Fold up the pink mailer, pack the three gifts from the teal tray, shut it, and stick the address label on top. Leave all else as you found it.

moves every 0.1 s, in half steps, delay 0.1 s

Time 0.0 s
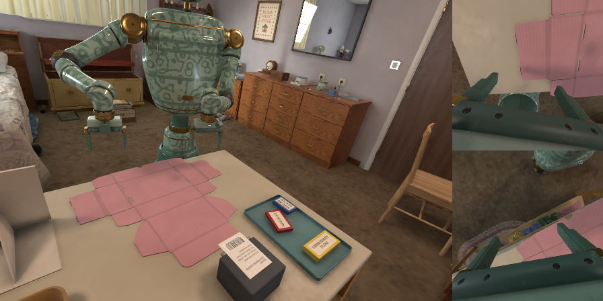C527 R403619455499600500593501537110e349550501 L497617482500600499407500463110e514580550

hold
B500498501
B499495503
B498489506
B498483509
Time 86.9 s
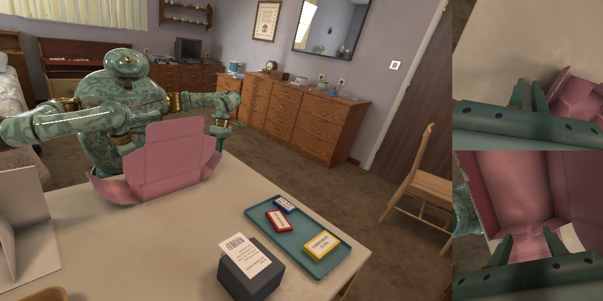C527 R437621420513599505563496422059e361581397 L511623478500596473446478419015e524580564

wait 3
L500502498
L503502496
hold
L500500500
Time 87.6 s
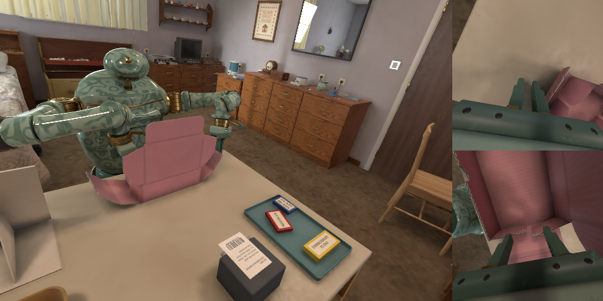C527 R437621420513599505563496422059e361581397 L511623478500596473446478419015e524580563

hold
L496500497498502500505
L486508488492508499500
L475516478484514497510
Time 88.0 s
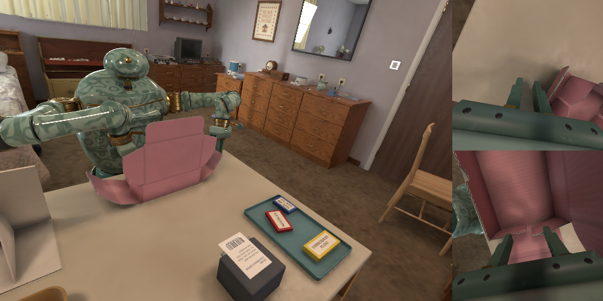C527 R437621420513599505563496422059e361581397 L511623478500596472445477420020e524580563

L468500473480516497500
L463476468480514497510
L461468465478514496500
L461474463478514496510
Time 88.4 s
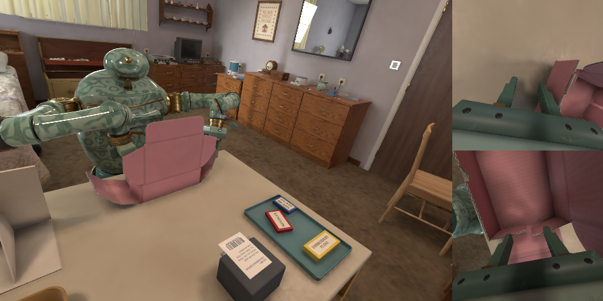C527 R437621420513599505563496422059e361581397 L503622471499591459436468430040e524581563

L463480464476512498500
L462484461475510502504
L459490463478506509500
L455496462484502514500
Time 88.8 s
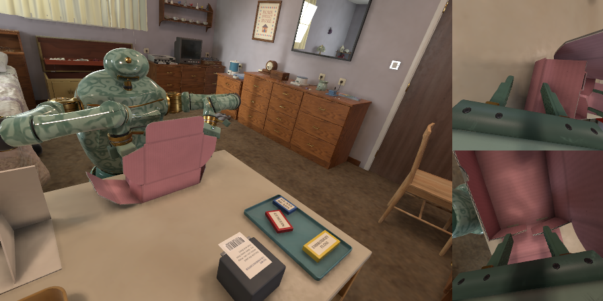C527 R437621420513599505563496422059e361581397 L495617464495583444431457442054e525583561

L455502462488500514500
L459506465490502513492
L462506470495502505500
L468508473502500498500e500488460
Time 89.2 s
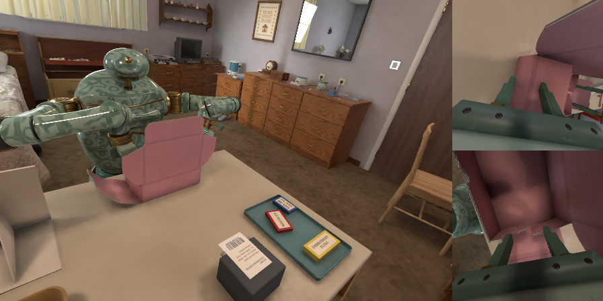C527 R437621420513599505563496422059e361581397 L486618456488577437435446447045e525586555

L471510477510500487500
L479512482518500479500
L488512488523500473500
L495512493525502472497
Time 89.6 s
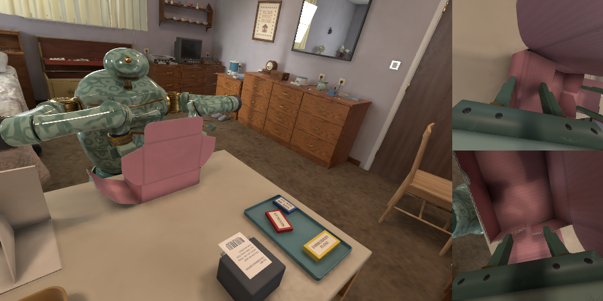C527 R437621420513599505563496422059e361581397 L481619452496583444430458443046e524581544

L498514498525502472500
L498516500525500472491
L502520500525500472500
L504528503520500475490
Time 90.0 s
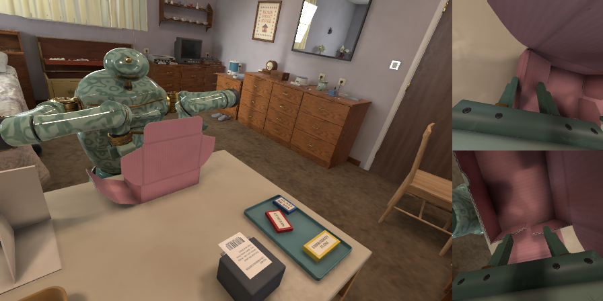C527 R437621420513599505562496422059e361581397 L481621452515590459424485437036e520571531

L506536503511500482493
L504542503505500485500
L504542503496498487500
L504540501490500488500
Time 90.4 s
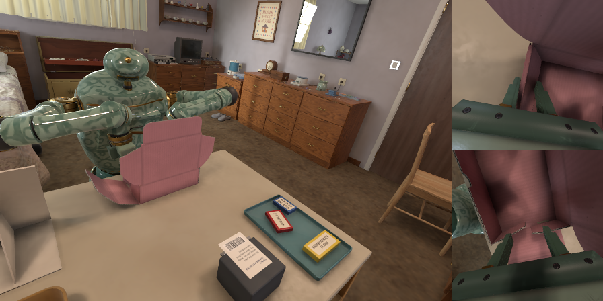C527 R437621420513599505562496422059e361581397 L481629452528590465423500437029e516567523

L502532500
L502526502498500498484
L505516505
L507516505
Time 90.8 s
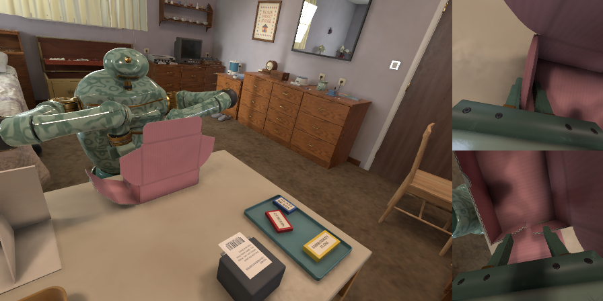C527 R437621420513599505562496422059e361581397 L482633453532587462423500436020e516570522

L507518505502500498500
L509520508503502496500
L509520508505502495500
L509520508505500493492
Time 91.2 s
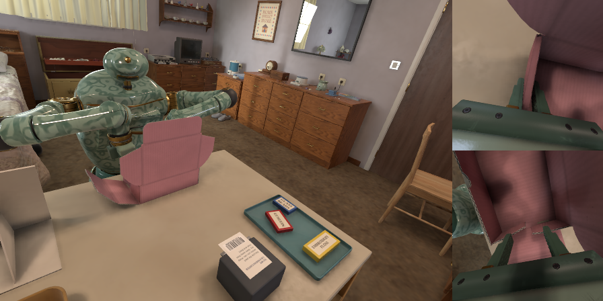C527 R437621420513599505562496422059e361581397 L483634453533587463423502437015e516569522

L509518506505500493492
L508518503503502492493
L506518503503502492494
R502512500 L506518503503500492495
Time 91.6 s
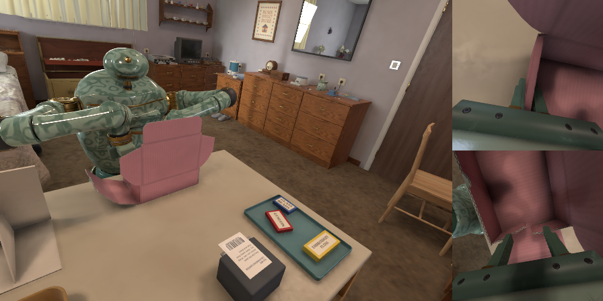C527 R437621420513599505562496422059e361581397 L483634454534587465423505437011e515569521

L506518503503500492495
hold
hold
L506518503503500492500
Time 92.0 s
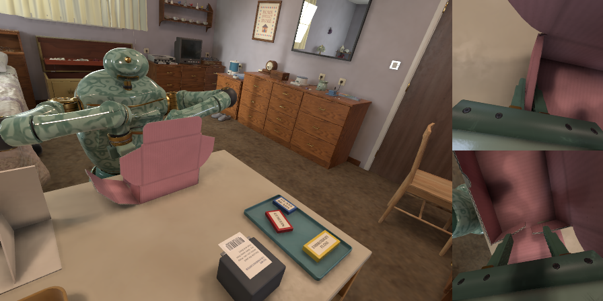C527 R437621420513599505562496422059e361581397 L483634454534587464423504437010e515569522

hold
hold
L504518503
L502518500503500492500
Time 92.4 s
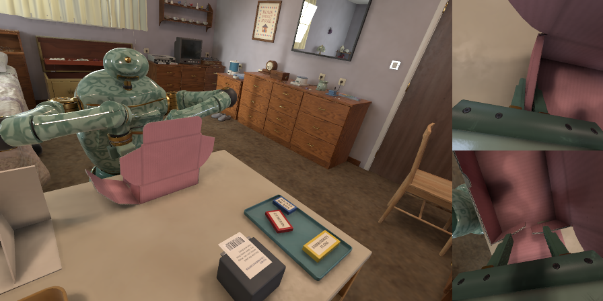C527 R437621420513599505562496422059e361581397 L483634454534587464423504437010e516569522

L502520500501500494500
L502524500501500496510
L502524500501500494504
hold
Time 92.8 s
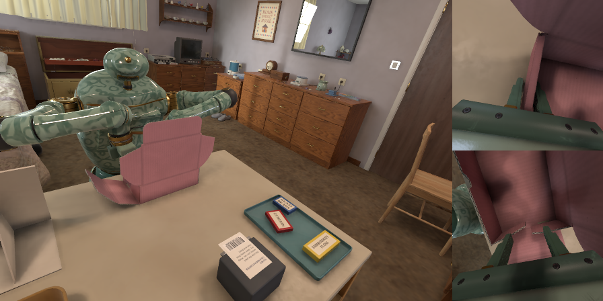C527 R437621420513599505563496422059e361581397 L483635454532588464423503437020e516570522

hold
hold
hold
R496480499
R490450500
